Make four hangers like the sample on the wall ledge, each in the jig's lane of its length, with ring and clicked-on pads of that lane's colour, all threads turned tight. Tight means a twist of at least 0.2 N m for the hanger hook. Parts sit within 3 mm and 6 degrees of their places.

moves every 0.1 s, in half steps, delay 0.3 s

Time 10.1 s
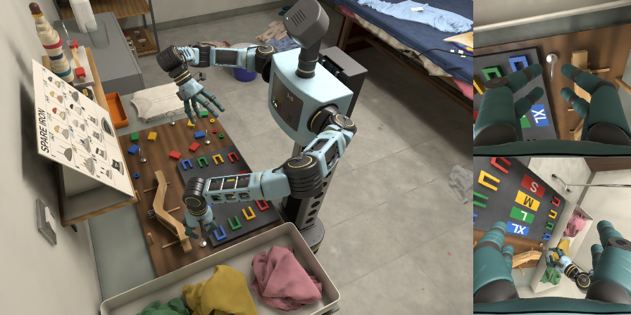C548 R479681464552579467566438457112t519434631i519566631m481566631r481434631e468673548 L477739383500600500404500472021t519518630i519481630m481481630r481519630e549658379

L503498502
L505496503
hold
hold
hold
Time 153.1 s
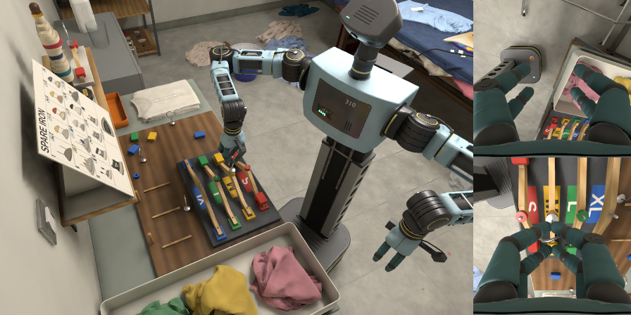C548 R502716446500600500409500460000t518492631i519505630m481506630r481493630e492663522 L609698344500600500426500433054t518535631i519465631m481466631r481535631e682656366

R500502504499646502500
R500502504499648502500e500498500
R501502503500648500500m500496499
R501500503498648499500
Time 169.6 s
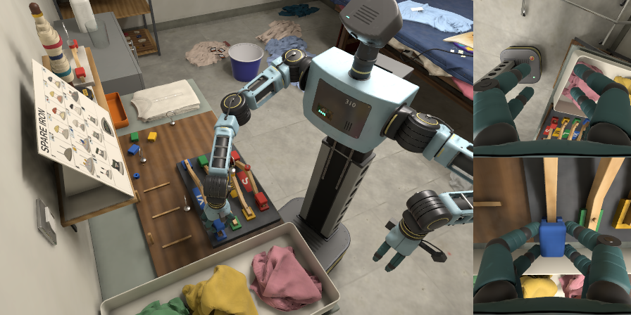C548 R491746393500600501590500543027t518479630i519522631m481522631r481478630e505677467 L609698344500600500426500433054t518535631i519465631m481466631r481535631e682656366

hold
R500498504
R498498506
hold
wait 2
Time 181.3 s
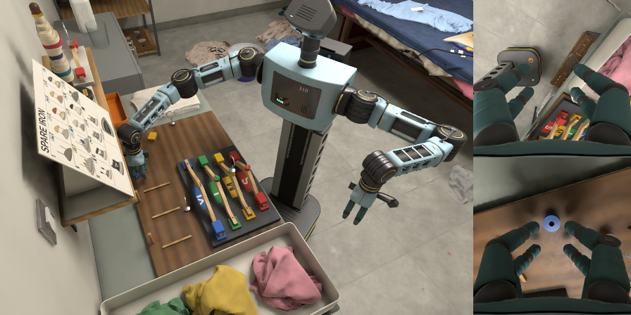C548 R405761461499600499482501598027t518478631i519522632m481522631r481477632e453688520 L601714388500600500441500419054t518535631i519465631m481466631r481535631e668672424

R501498503t500505499i500492498m500493498r500507498
Rt500505499i500492498m500494499r500506499
hold
R502496501
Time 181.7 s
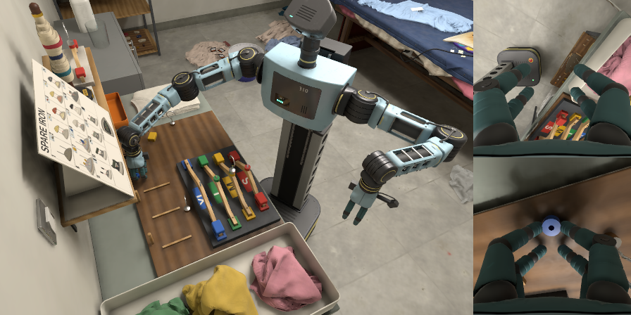C548 R405763461501600499482501598020t518481630i519517631m481515630r481484630e454689517 L601714388500600500441500419054t518535631i519465631m481466631r481535631e668672424

R507478500498500506500i500492497
R521458497495500511500
R553446484497500505500
R587442470502500494500
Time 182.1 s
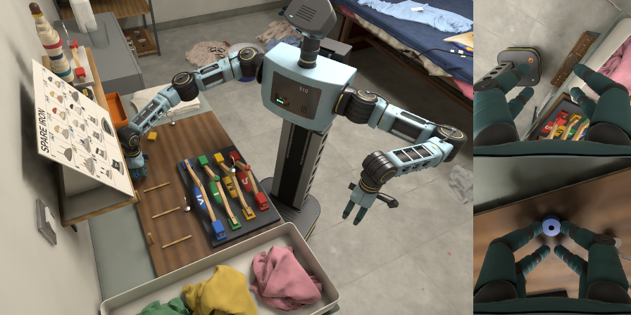C548 R405762461500600499482501598018t518482631i519516631m481510629r481490629e455689517 L601714388500600500441500419054t518535631i519465631m481466631r481535631e668672424

R614440454
R630440447
R636440446502500497500
R637440447
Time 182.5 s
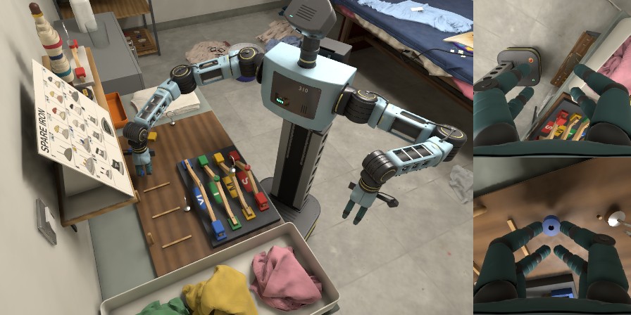C548 R417752456499600499482501598018t518482631i519516631m481510629r481490629e452686525 L601714388500600500441500419054t518535631i519465631m481466631r481535631e668672424

R637440447
R639438446e506482457
R639440446
R636440446
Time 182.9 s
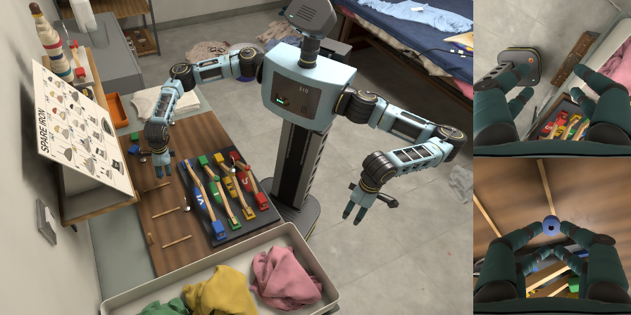C548 R438743448499600500482500598018t518482631i519516631m481510629r481490629e452684525 L602714388500600500441500419054t518535631i519465631m481466631r481535631e668672424

R629442449
R619450454
R590476467
R558502480
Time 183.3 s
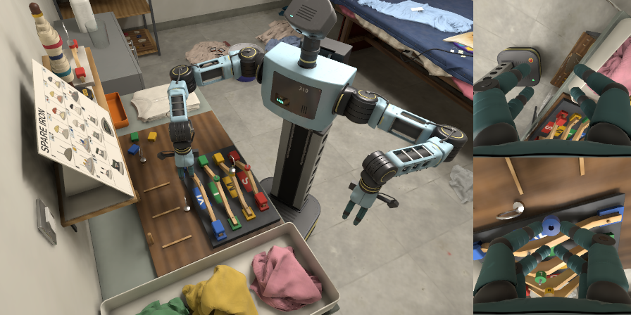C548 R462733439500600500482500598018t518482631i519516631m481510629r481490629e453681517 L602714388500600500441500419054t518535631i519465631m481466631r481535631e668671424

R526512493
hold
hold
hold
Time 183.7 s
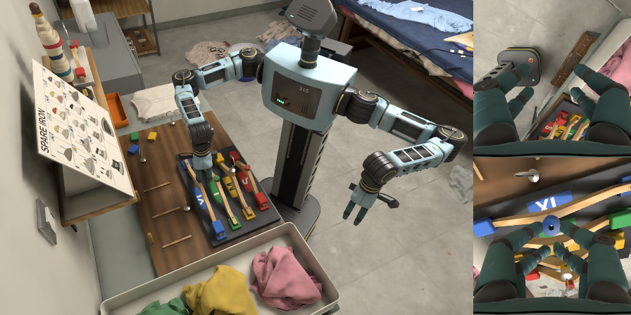C548 R477729433500600500482500598018t518482631i519516631m481510629r481490629e456680507 L602714388500600500441500419054t518535631i519465631m481466631r481535631e668671424

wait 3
R498500503
hold
R500500504
hold
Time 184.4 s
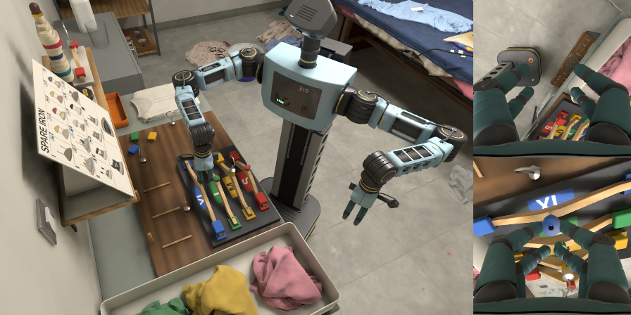C548 R477730433500600500482500598018t518482631i519516631m481510629r481490629e457680507 L602714388500600500441500419054t518535631i519465631m481466631r481535631e668671424

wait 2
R499500502
R499504502497500501500
R499508502
R498512503
R498514503
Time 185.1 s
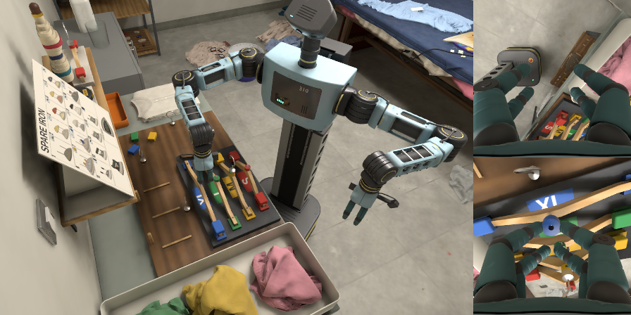C548 R477730433500600500482500598018t518482631i519516631m481510629r481490629e457680507 L602714388500600500441500419054t518535631i519465631m481466631r481535631e668671424

R501518503
R501522503
R501524503
R501522503
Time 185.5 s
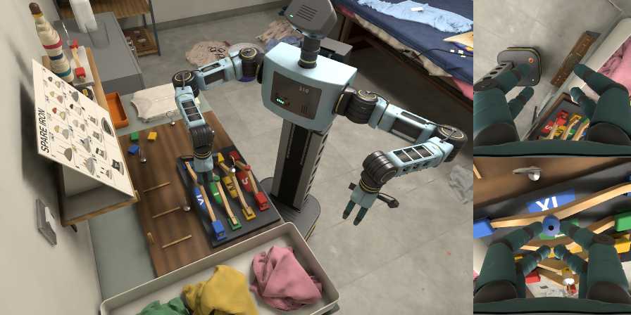C548 R477732433500600499482501598018t518482631i519516631m481510629r481490629e456681507 L602714388500600500441500419054t518535631i519465631m481466631r481535631e668671424

R501516503
R501510503
Rt500506498i500493498
hold
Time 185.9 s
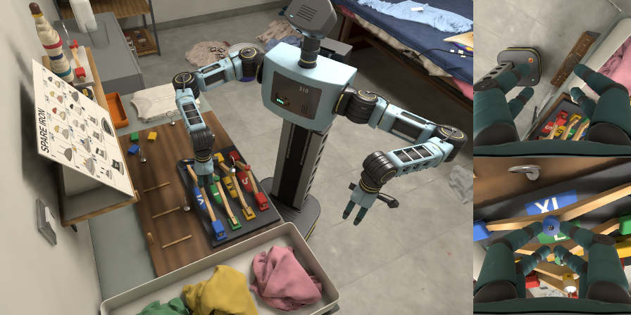C548 R477736433500600499482501598018t518482631i519516631m481510629r481490629e457683507 L602714388500600500441500419054t518535631i519465631m481466631r481535631e668671424

hold
Rt500504499i500495499
R498498503t500501500i500498500
Rt500499500i500501500m500501500r500499500
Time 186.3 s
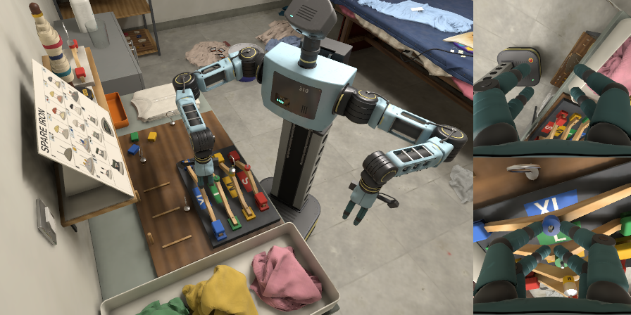C548 R477737433500600499482501598018t518482630i519516631m481510629r481490629e457683507 L602714388500600500441500419054t518535631i519465631m481466631r481535631e668671424

Rt500497500i500503499m500504500r500496500
Rt500495499i500505499m500506500r500494500
Rt500482500i500517500m500521502r500479502
Rt500482500i500519500m500524502r500477502
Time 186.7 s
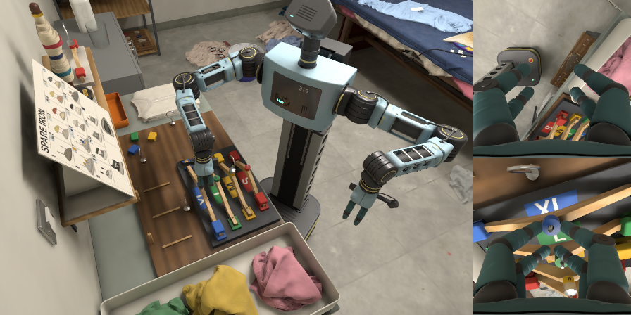C548 R477737433500600499482501598020t518481631i519517631m481510629r481490629e457683508 L602714388500600500441500419054t518535631i519465631m481466631r481535631e668671424

R501500503t500487501r500480502
Ri500508500m500512500r500488500
Rm500506500r500494500
R501496503
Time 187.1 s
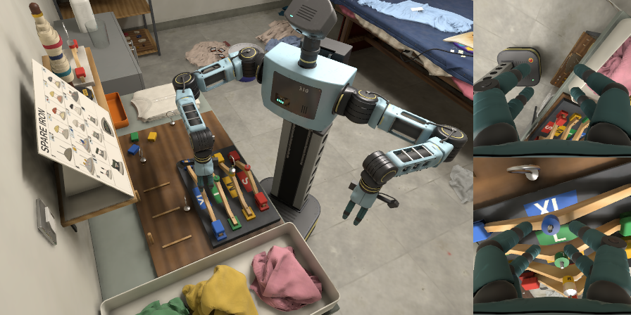C548 R477737433500600499482501598055t518463631i519534631m481531631r481469631e457683508 L602714388500600500441500419054t518535631i519465631m481466631r481535631e668671424

R500476504i500501500
R493454507500498500500r500499500
R471436524500492500500
R443434545500482500500
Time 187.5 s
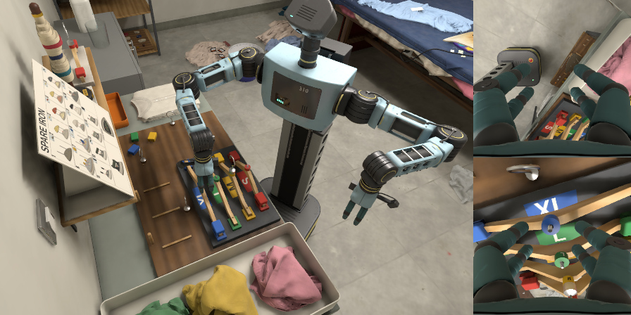C548 R477737433500600499482501598059t518462631i519537631m481537631r481463631e457683508 L602714388500600500441500419054t518535631i519465631m481466631r481535631e668671424

R414460569501472503500
R394492585501466503500
R382514593501462503500
R378522596501462503500
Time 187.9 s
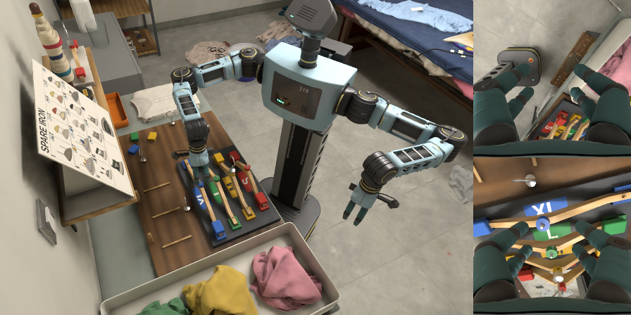C548 R471727437500600499475501597059t518462631i519537631m481537631r481463631e455680511 L602714388500600500441500419054t518535631i519465631m481466631r481535631e668672424

R378524596502460504500
R379524594502460504500
R381524595502460504500
R380524597501460503500
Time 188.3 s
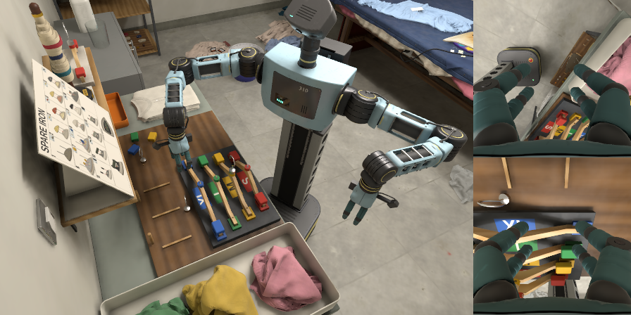C548 R450729453499600498454501589059t518462631i519537631m481537631r481463631e450679528 L601714388500600500441500419054t518535631i519465631m481466631r481535631e668672424

R380524597501460503500
R378524596500460504500
R379522594501460506500
R381522595501460506500
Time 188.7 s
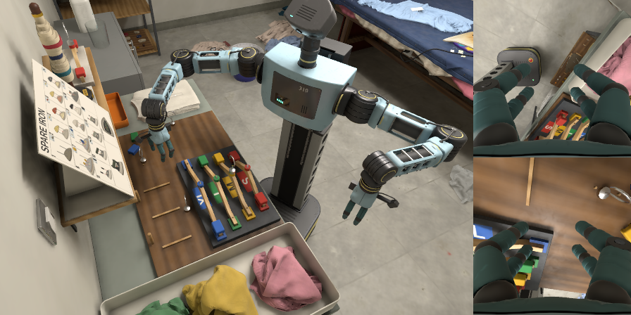C548 R429733469498600499434500575059t518462631i519538631m481537631r481463631e450678542 L601714388500600500441500419054t518535631i519465631m481466631r481535631e668671424

R382526593501462506500
R386534591500464504500
R406560573500468504500e496508483
R431580553500476504500e495518473
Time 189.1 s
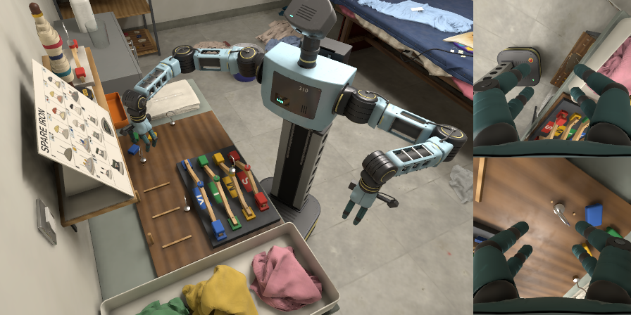C548 R407738485496600498418498557059t518462631i519538631m481537631r481463631e451678550 L601714388500600500441500419054t518535631i519465631m481466631r481535631e668671424

R460582529501486506500
R484570514501494503500
R498544503
hold
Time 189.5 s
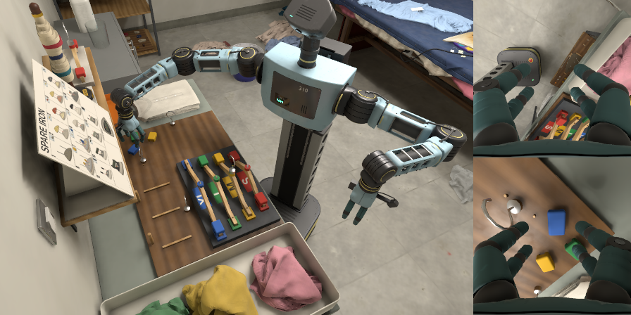C548 R391749497496600497409497542059t518462631i519538631m481537631r481463631e451680548 L601714388500600500441500419054t518535631i519465631m481466631r481535631e668672424

hold
hold
hold
hold
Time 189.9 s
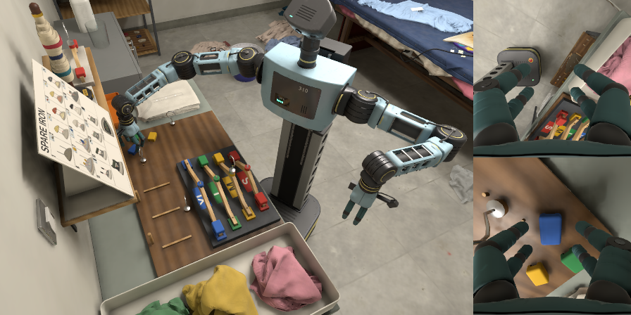C548 R389756498495600497409496540059t518462631i519538631m481537631r481463631e451683546 L601714388500600500441500419054t518535631i519465631m481466631r481535631e668672424

R504498498
hold
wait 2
R500522500t500506500i500494500m500494500r500506500
R497544501t500512500i500488500m500488500r500512500
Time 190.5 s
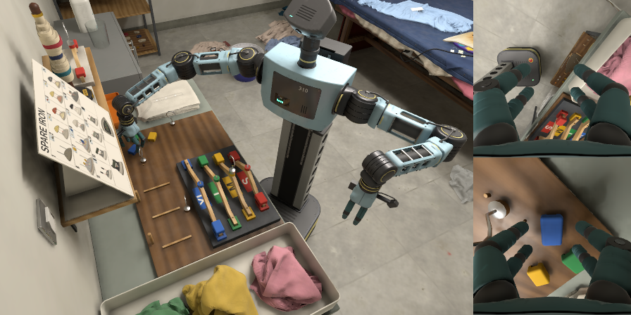C548 R390756498495600497409496540059t518462631i519538631m481537631r481463631e451683546 L601714388500600500441500419054t518535631i519465631m481466631r481535631e668672424

R500542500t500512500i500488500m500488500r500512500
Rt500512500i500488500m500488500r500512500
R502506501t500504499i500495499m500496499r500504499
Rt500512496i500482495m500482495r500518495
Rt500505499i500493499m500493499r500507499
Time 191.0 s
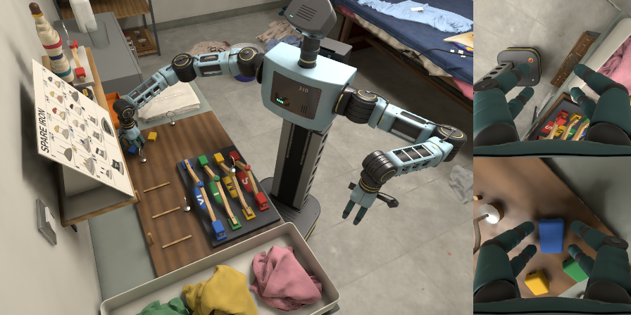C548 R389762498495600497409497541041t518472632i519529631m481529631r481471631e451685543 L601714388500600500441500419054t518535631i519465631m481466631r481535631e668672424

R502498501t500515495i500479493m500479493r500521493
Rt500524490i500466483m500466483r500534483
R503496502t501527488i500461479m500461479r500539479
R518484509
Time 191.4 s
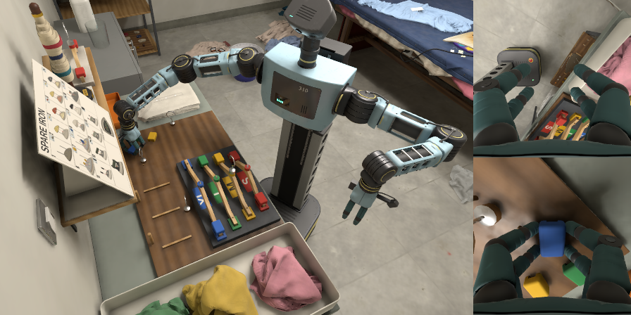C548 R389763498495600497409496541030t518478630i519523631m481523630r481477630e451686543 L601714388500600500441500419054t518535631i519465631m481466631r481535631e668672424

R537466516i500461479
R563442531
R586422540m500461478
R602408548
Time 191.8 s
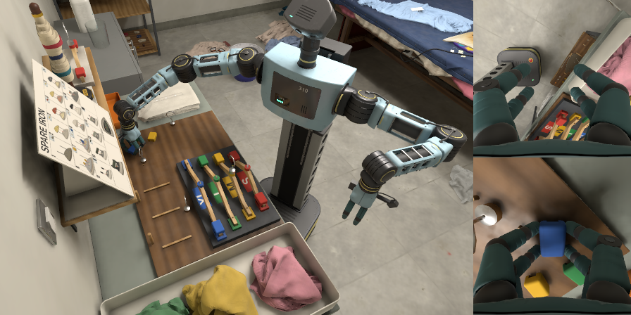C548 R390762498495600497409496541027t519479630i519523631m481522631r481479630e451685544 L601714388500600500441500419054t518535631i519465631m481466631r481535631e668672424

R610400551
R612398552
R612398552
R612400552
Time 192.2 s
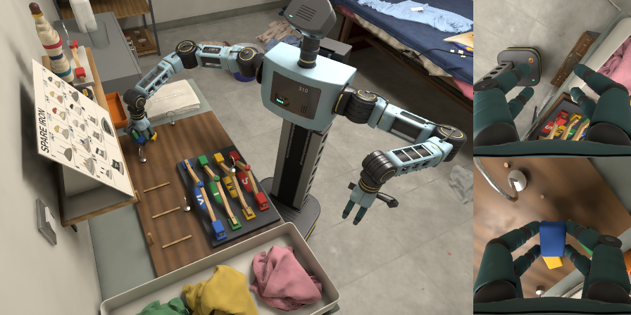C548 R402750504494600497409495540027t519479630i519523631m481522631r481479630e455677562 L601714388500600500441500419054t518535631i519465631m481466631r481535631e668672424

R613398553
R613398553e574478570
R613400550
R608408535502494497500
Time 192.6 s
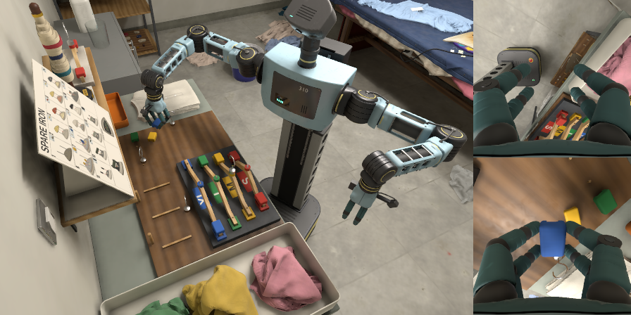C548 R422732513493600497409495540027t519479630i519523631m481522631r481479630e465669580 L601714388500600500441500419054t518535631i519465631m481466631r481535631e668672424

R598424510502484497500
R569462454502466497500
R539502401500450496500
R518532363500440496500
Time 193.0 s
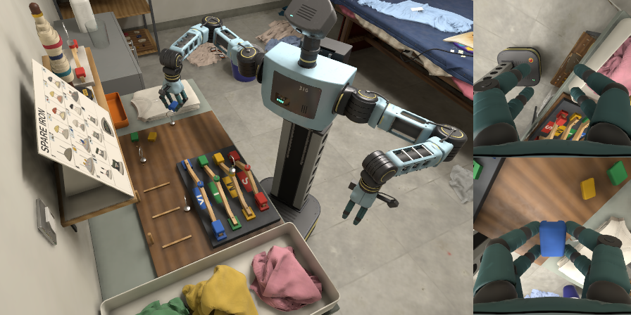C548 R441715522493600497408495540027t519479630i519523631m481522631r481479630e479665592 L601714388500600500441500419054t518535631i519465631m481466631r481535631e668671424

R512544349499436497500
R515546349498434499500
R518548353498434499500
R518562363498438499500
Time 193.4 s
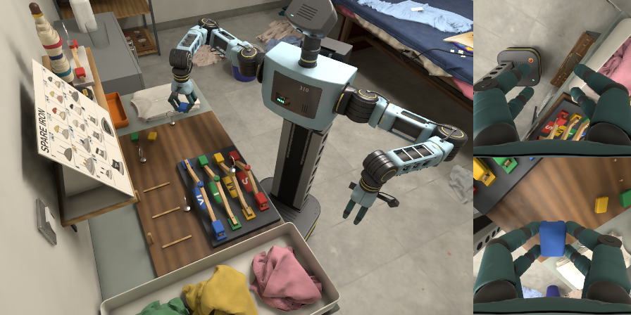C548 R450712509495600497401496515027t519479630i519523631m481522631r481479630e470667584 L602714388500600500441500419054t518535631i519465631m481466631r481535631e668671424

R516584378497446501500
R513606409497460501500
R509618442497474501500e489538446
R504604472497486501500t499525489i501461478m501461478r501537479e497526472
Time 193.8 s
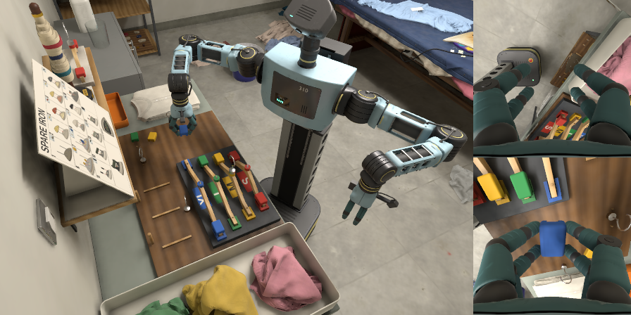C548 R453721483498600496403497476027t519479630i519523631m481522631r481479630e454674561 L601714388500600500441500419054t518535631i519465631m481466631r481535631e668671424

R501580491
R500548500
R501522503
hold
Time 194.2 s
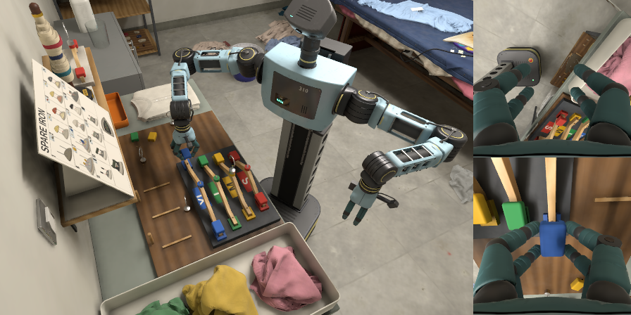C548 R455740470500600496409498458027t519479630i519523631m481522631r481479630e451681549 L601714388500600500441500419054t518535631i519465631m481466631r481535631e668671424

R501500503499500502500
hold
hold
hold
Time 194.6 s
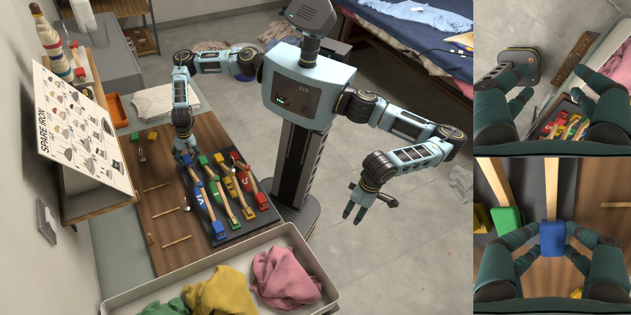C548 R455746469499600495410497457027t518479630i519523631m481522631r481479630e452683548 L601714388500600500441500419054t518535631i519465631m481466631r481535631e668671424

hold
hold
R499500502
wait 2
R501498503
hold
